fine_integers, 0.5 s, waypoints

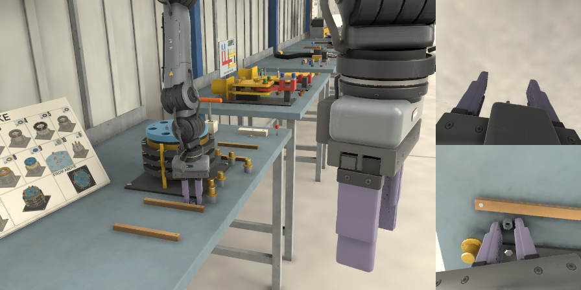R 160 -495 15, -1 0 -100, 57 -82 0, 23. L 600 129 332, 0 0 -100, -100 -9 0, 64. Base. Camera 927 234 523, -73 -60 -32, -63 78 -3
16021,-49522,1450,-29960,-9418,88,2298,59962,12927,33175,-23170,21203,-38,6400,0,0,0

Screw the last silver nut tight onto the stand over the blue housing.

15987,-49564,2062,-29980,-9362,85,798,59960,12928,33176,-23172,21203,-38,6400,-4,0,1
